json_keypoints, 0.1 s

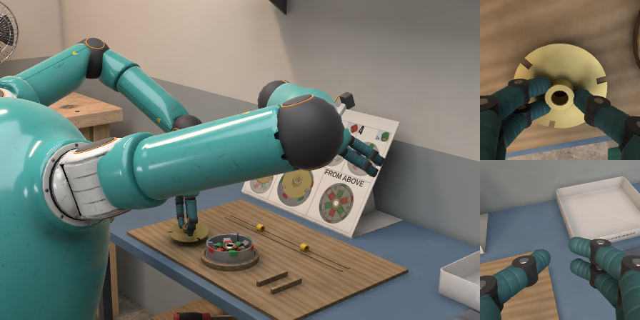R 571 -298 285, 80 -16 -57, -20 -98 0, 17, tips 0 -18 145, 12 16 146, -12 17 146. L 467 141 48, 6 12 -99, -37 -92 -13, 20, tips 0 20 145, 12 -17 147, -12 -16 147. Base. Camera -402 -1140 674, 60 75 -29, 78 -62 0
{"right": {"points": [474.8, -278.7, 353.7, 574.9, -280.2, 284.9, 567.6, -316.4, 285.0], "thumb": [0.0, -17.6, 145.1], "index": [11.5, 16.0, 146.3], "middle": [-11.5, 16.8, 146.4]}, "left": {"points": [459.0, 126.9, 167.1, 459.3, 122.9, 45.6, 474.1, 159.3, 50.9], "thumb": [0.0, 20.4, 145.4], "index": [11.5, -16.9, 146.8], "middle": [-11.5, -15.7, 146.7]}, "base": [0.0, 0.0, 0.000]}

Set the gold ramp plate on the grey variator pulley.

{"right": {"points": [474.2, -278.6, 354.3, 574.3, -280.0, 285.6, 566.9, -316.5, 285.7], "thumb": [0.0, -17.4, 145.0], "index": [11.5, 15.5, 146.3], "middle": [-11.5, 16.9, 146.3]}, "left": {"points": [460.8, 120.6, 209.5, 462.7, 120.6, 88.9, 471.8, 143.8, 91.6], "thumb": [0.0, 13.7, 143.3], "index": [11.5, -11.1, 145.3], "middle": [-11.5, -12.6, 145.2]}, "base": [-0.1, 0.0, 0.000]}
